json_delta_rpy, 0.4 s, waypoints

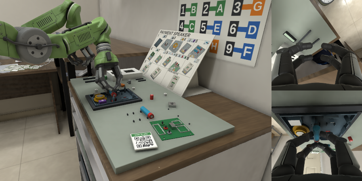R 454 -51 926, 3 -50 -87, 100 5 0, 12, tips 18 -14 146, 18 14 146, -18 7 146, -18 -4 146. L 386 236 965, 13 15 -98, -75 67 0, 20, tips 18 18 131, 18 -18 131, -18 -18 130, -18 18 131. Base. Camera 272 -703 1184, 37 85 -36, 92 -40 1

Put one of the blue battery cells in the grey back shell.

{"right": {"position": {"x": -1.7, "y": 0.7, "z": -6.9}, "rotation": {"roll": -2.2, "pitch": 0.2, "yaw": 0.5}, "grip": 0.00, "thumb": {"thumb_x": 0.0, "thumb_y": 12.8, "thumb_z": -5.8}, "index": {"index_x": 0.0, "index_y": -19.0, "index_z": -8.0}, "middle": {"middle_x": 0.0, "middle_y": -19.9, "middle_z": -10.0}, "ring": {"ring_x": 0.0, "ring_y": 19.9, "ring_z": -11.0}}, "left": {"position": {"x": 0.0, "y": 0.2, "z": 0.0}, "thumb": {"thumb_x": 0.0, "thumb_y": -0.1, "thumb_z": 0.0}, "index": {"index_x": 0.0, "index_y": -0.7, "index_z": -0.4}, "ring": {"ring_x": 0.0, "ring_y": -0.2, "ring_z": -0.5}}, "base": {"forward": 0.0, "left": -0.1, "turn_left": 0.0}}
